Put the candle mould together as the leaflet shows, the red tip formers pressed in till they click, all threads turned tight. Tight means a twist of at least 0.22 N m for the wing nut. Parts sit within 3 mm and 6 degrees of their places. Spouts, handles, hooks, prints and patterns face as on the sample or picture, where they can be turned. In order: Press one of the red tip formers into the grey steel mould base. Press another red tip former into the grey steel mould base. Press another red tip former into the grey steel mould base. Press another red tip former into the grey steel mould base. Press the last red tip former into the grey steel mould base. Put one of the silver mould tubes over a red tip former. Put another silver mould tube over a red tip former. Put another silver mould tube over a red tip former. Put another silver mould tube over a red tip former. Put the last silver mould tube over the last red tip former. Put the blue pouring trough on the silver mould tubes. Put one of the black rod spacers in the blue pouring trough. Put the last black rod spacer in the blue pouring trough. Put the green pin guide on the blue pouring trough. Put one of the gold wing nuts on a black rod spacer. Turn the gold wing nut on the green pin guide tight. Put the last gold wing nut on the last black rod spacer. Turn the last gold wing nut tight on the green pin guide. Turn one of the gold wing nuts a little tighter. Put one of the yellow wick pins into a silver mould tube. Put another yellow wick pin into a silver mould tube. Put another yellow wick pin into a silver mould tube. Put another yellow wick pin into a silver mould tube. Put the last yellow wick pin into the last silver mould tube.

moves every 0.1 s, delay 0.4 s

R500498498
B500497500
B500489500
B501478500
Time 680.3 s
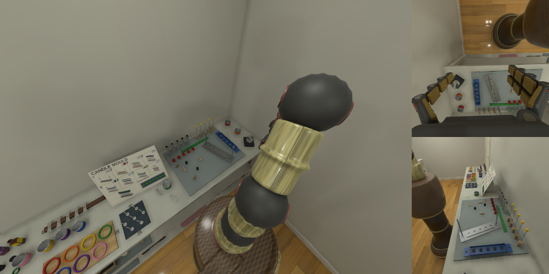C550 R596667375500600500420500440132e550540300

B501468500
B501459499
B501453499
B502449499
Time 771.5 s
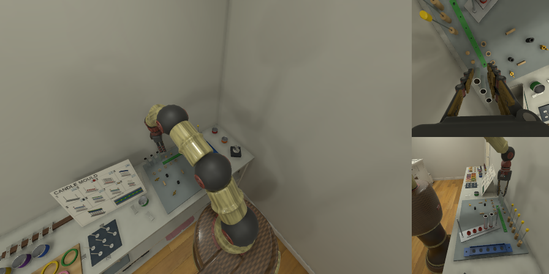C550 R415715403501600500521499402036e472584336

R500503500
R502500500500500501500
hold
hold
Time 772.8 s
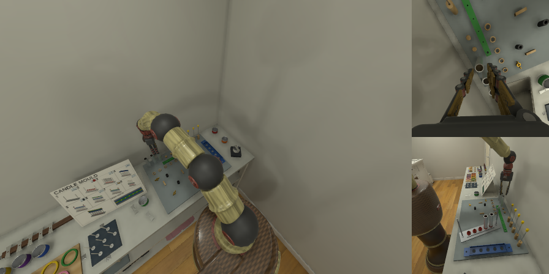C550 R402721403500600500523500403036e464594338

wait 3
R502501500
R502504500
R502510500
R502513501
R502514500
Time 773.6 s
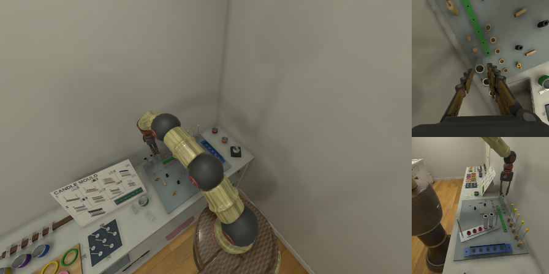C550 R403721403500600500523500403036e464594338

R502512500
R502509499
R502506499
R501502500
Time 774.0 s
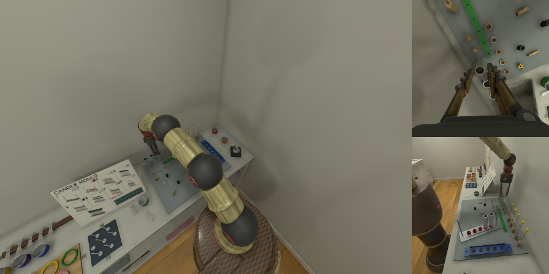C550 R403726403500600500523500403036e463597339

hold
hold
hold
R502498499500500500483
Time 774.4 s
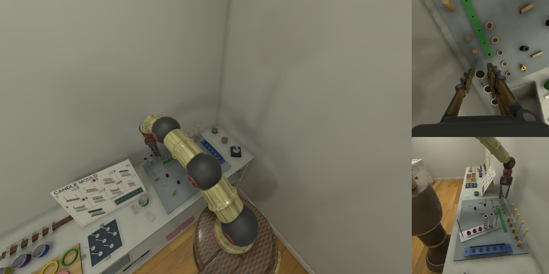C550 R403730403500600500523500403036e463600340

R502499499
hold
hold
hold
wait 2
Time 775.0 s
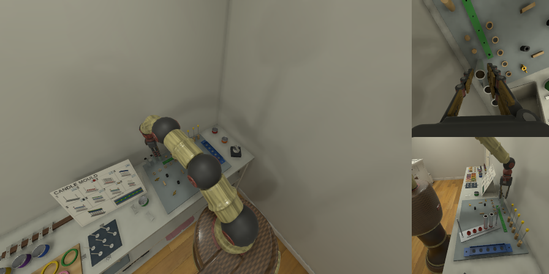C550 R403731403500600500523500403036e462601340

hold
hold
R501497500500500500493
R501493500500500500504
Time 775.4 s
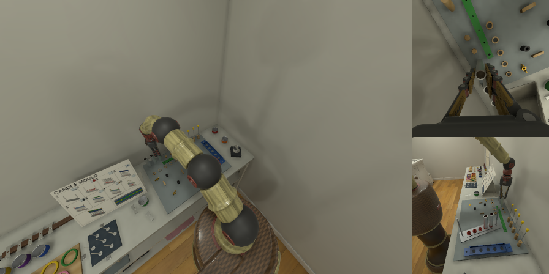C550 R403731403500600500523500403026e462601340

R502487500
R502477500
R505469499
R515464498
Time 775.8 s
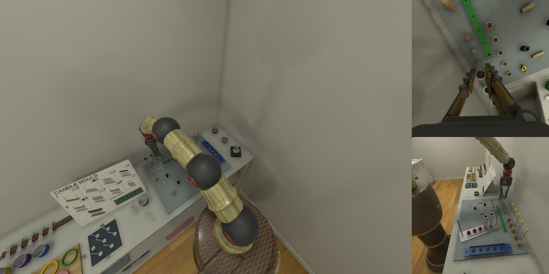C550 R403731403500600500523500403025e462601340

R529463497500501500500
R542464497500502500500
R550468496
R554471496499502499500
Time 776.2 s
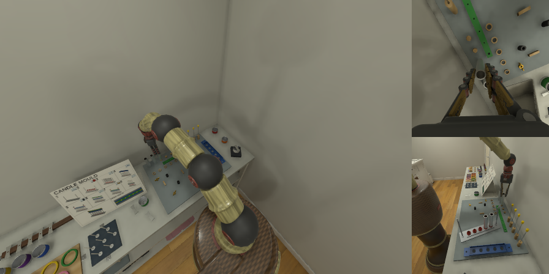C550 R404724403500600500523500403025e464595338

R555473495499502499500
R554473495499502499500
R555473495499502499500
R555472495499502499500
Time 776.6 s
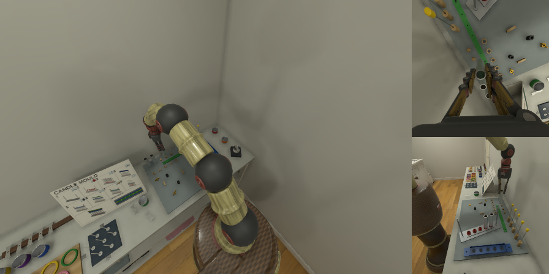C550 R418710402499600501521501402025e474580335

R555472496500502499500
R555473496500502499500
R555473495499502499500
R554473495499502500500
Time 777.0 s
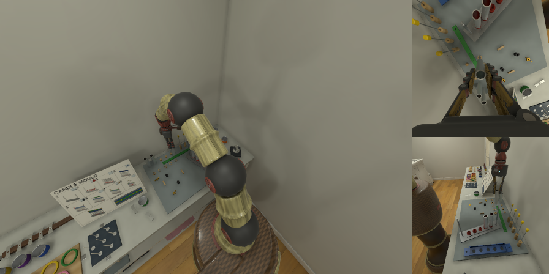C550 R440699400500600501518501402025e488566330

R552474496500502499500
R547479496500502499500
R540486496
R532502497499501499500
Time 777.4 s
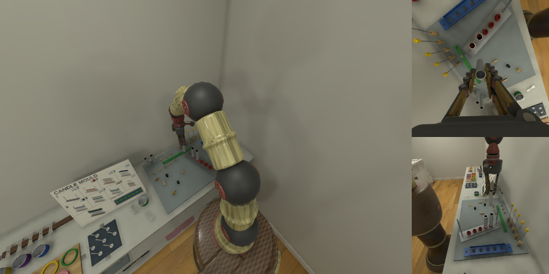C550 R462688399500600501515501401025e501556324

R526520498
R519538499500501499500
R514549498
R510555497
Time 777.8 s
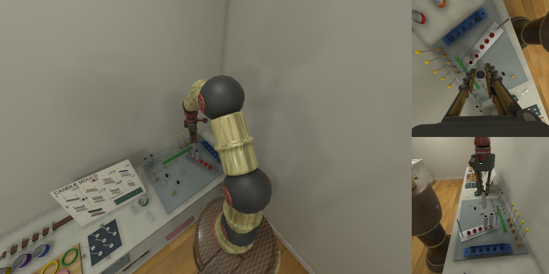C550 R481680398499600501513501401025e511549318

R507554497
R503547498
R501538498
R500526499
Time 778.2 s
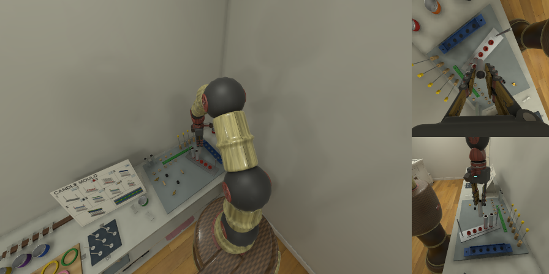C550 R489694397500600500512500401025e512554324

R501516498
hold
R500500498
hold
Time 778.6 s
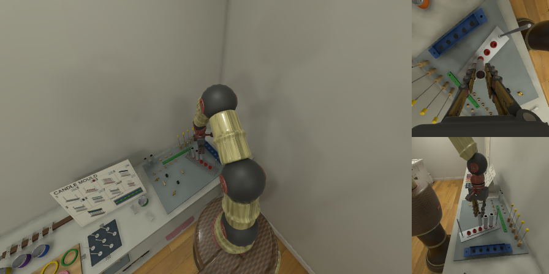C550 R491714397501600500512500401025e510564333

hold
hold
hold
hold
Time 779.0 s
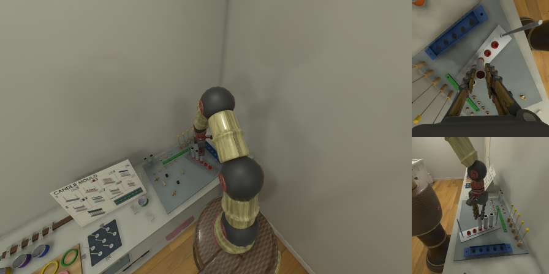C550 R491719397500600500512500401025e509566335

R499498498
hold
R499499498
hold
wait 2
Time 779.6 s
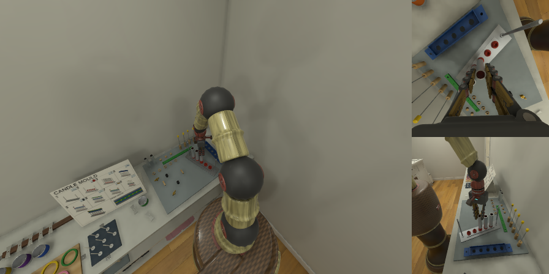C550 R491719397500600500512500401025e509566335

hold
hold
R500501497
R501504497
R501506497
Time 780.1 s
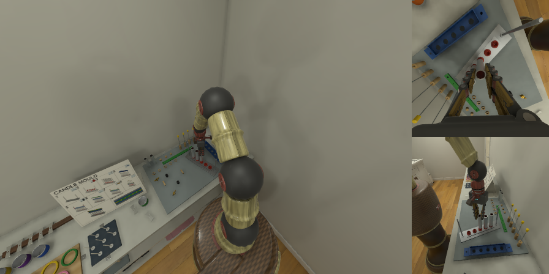C550 R491719397500600500512500401025e509566336

R500506498
R500506498
R500505499
R500504499
R500504499
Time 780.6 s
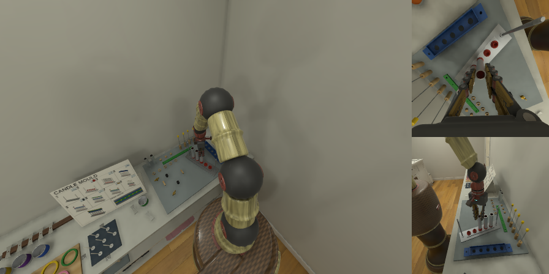C550 R491721396500600500512500401025e509567336

hold
hold
hold
R500499498500500500511
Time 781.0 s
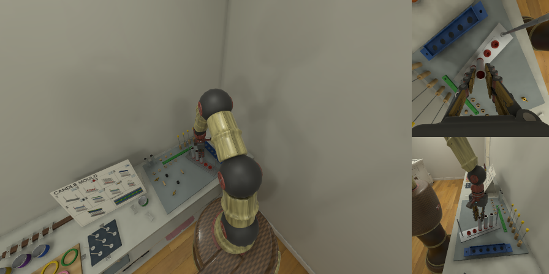C550 R491724396500600500512500401025e508569338

R500498498
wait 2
R500498499
hold
R500494499
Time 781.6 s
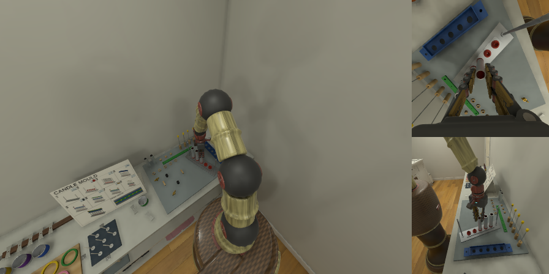C550 R491725396500600500512500401025e508570338

R500489499
R500481499
R500477498
R494478499
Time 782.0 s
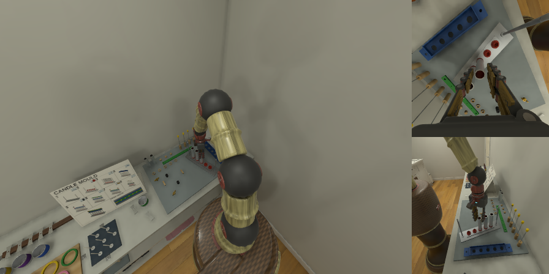C550 R491725396500600500512500401036e508570338

R486483498
R472487499
R461489499
R451493499
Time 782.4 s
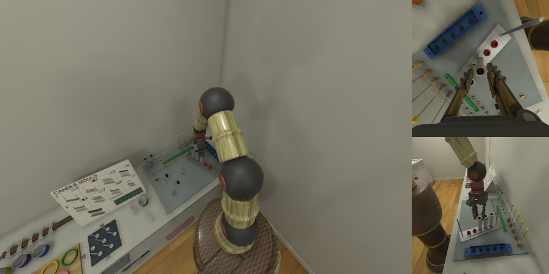C550 R491719396500600501512501401036e509566335

R447496499500499501500
R445498498
R446498499
R446500499
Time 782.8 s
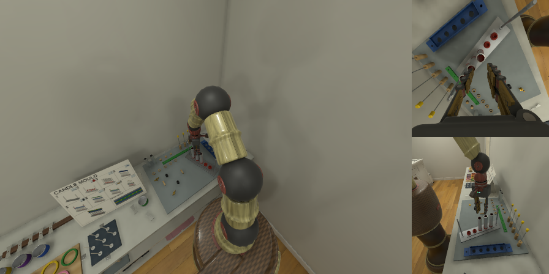C550 R480713396501600500512500401036e504564332

R446501499500499500500
R446501499
R446501499500499501500
R446502499
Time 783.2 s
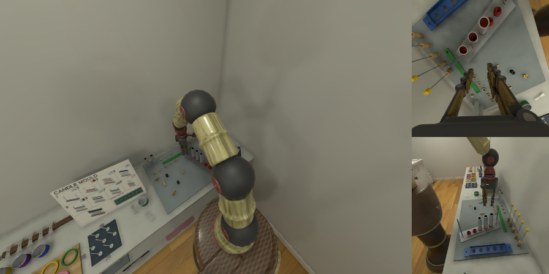C550 R458713396501600500512500401036e494567332

R447502500
R447503500500499501500
R447503500
R449505500
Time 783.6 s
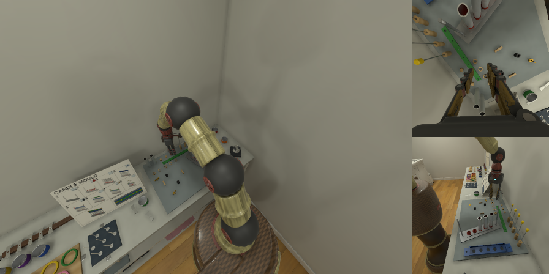C550 R436714396501600500513500401036e482574333

R452506500
R460507500
R469508499501499501500
R482508499
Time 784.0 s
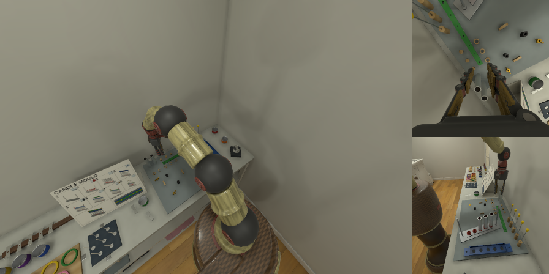C550 R413715396501600500515500401036e470583333

R492506500
R499502500
R501499500
hold
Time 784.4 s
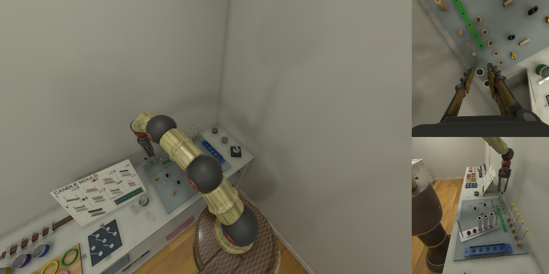C550 R396719396501600500515500401036e461594334

hold
hold
hold
R503498500
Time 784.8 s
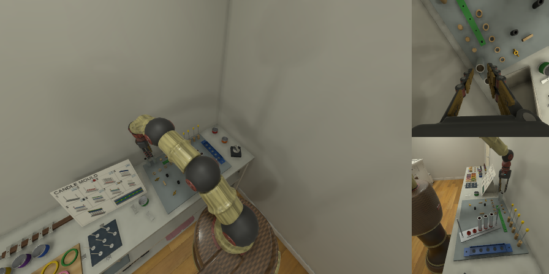C550 R393721396501600501515500401036e459596334

hold
R503498500
hold
R502498500
hold
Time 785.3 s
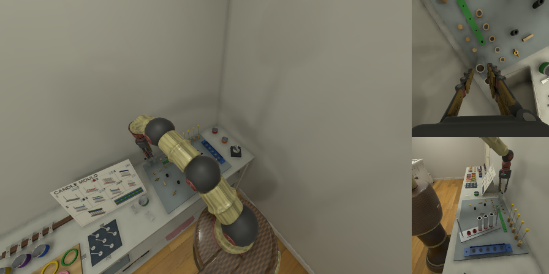C550 R393721396500600501515500401036e459596334

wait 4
R502501499
R502505499
R502511499
R501514500
R502514499
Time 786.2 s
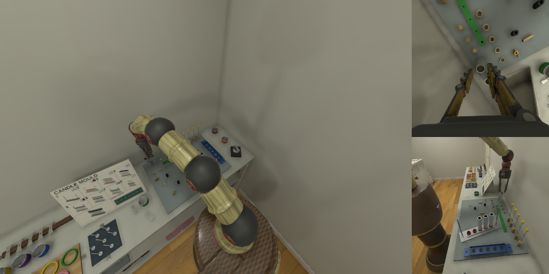C550 R393721396500600501515501401036e459596334

R502512499
R502508500
R502506499
R502503500
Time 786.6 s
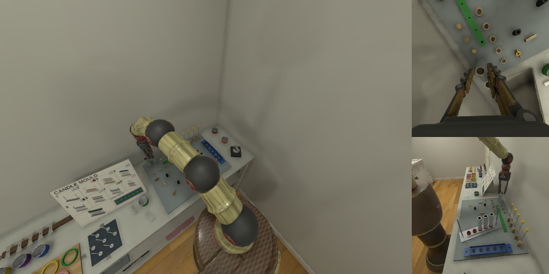C550 R393727396501600500515500401036e458599335

hold
hold
hold
R501498499500500500483
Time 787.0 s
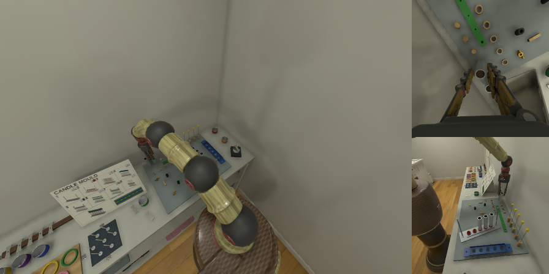C550 R393731396501600500515500401036e457602335

R501499499
hold
hold
hold
hold
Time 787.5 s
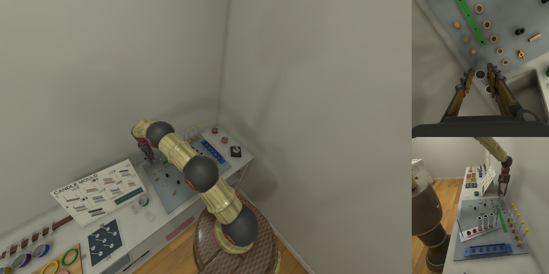C550 R393731396501600500515500401036e457602335

hold
hold
R502498500500500501493
R502497500500500501504
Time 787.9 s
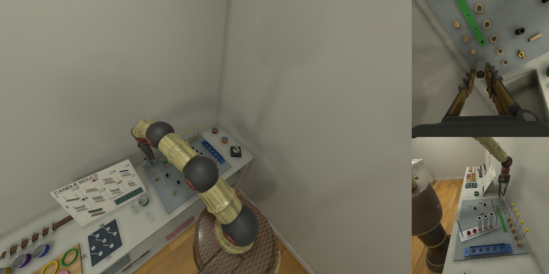C550 R393731396501600500515500401026e457603335

R502494500
R502488499
R502480499
R503473499
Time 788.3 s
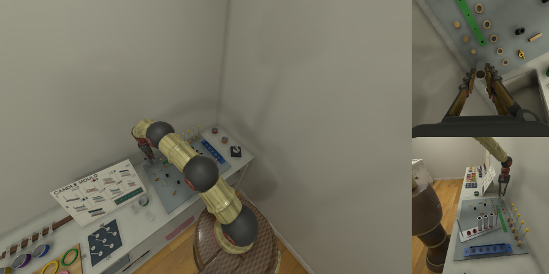C550 R393731396500600500515500401025e457602336

R512467499
R523466498
R537468498
R547472497
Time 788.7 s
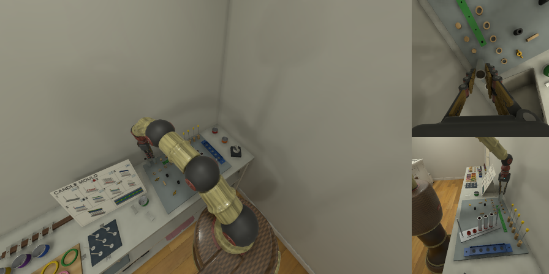C550 R393726396500600501515501401025e458599335

R552474497499501499500
R553476496
R553477497
R553478497
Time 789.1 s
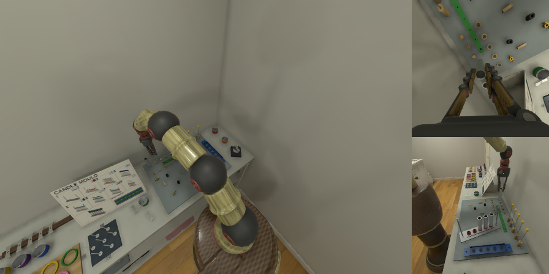C550 R404714395499600501515501401025e465587332

R554477497
R555478496
R554477497
R554477497
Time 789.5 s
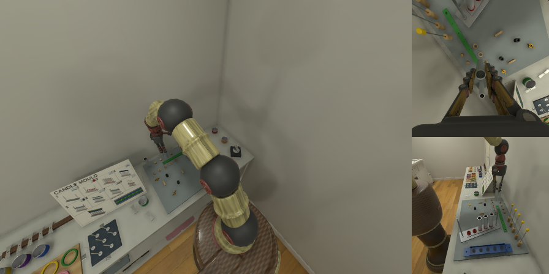C550 R425704394499600501515501401025e477573329

R553477497
R553478497500501499500
R553477497
R554477497
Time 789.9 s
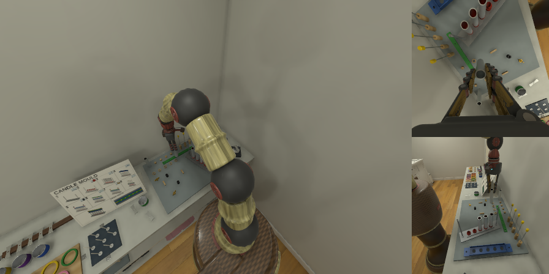C550 R446696393499600501515501401025e490561325

R553477497
R551479497
R546485497
R540494498e515494499
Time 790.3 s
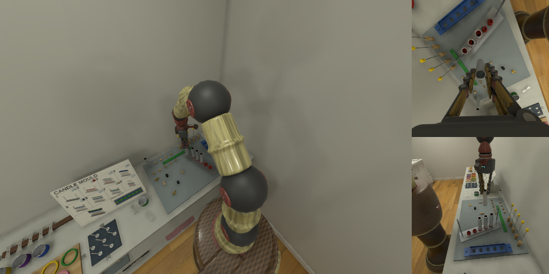C550 R468687392500600501514501401025e503553319

R533511498
R528527498
R521543497
R515549499
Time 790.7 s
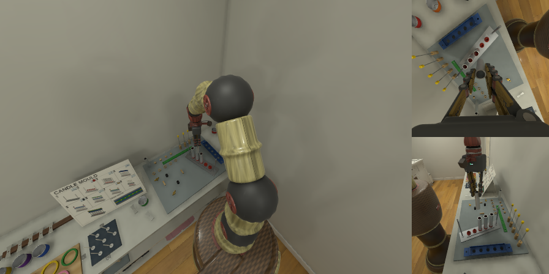C550 R487680391500600501514501401025e513547313

R509552498
R506550499
R503543498
R502534498
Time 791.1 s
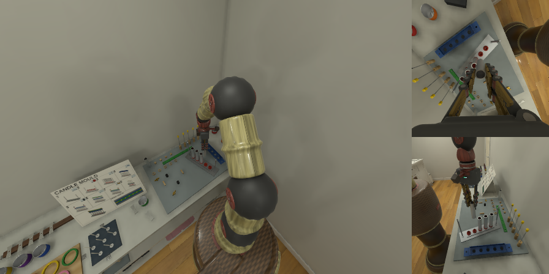C550 R497694391500600500514500401025e516550317

R500522498
R500513498
R500505498
hold
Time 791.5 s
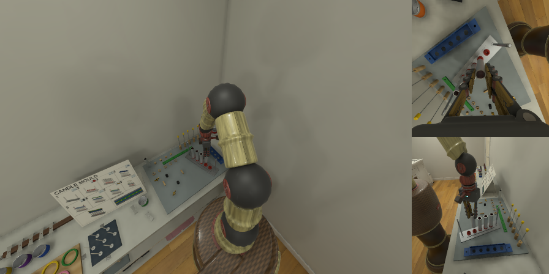C550 R500714390501600500514500401025e515560328

hold
hold
hold
R498498499
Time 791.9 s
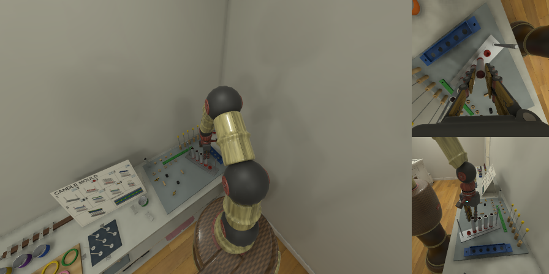C550 R500720390500600500514500401025e514564332

hold
hold
R500498498
hold
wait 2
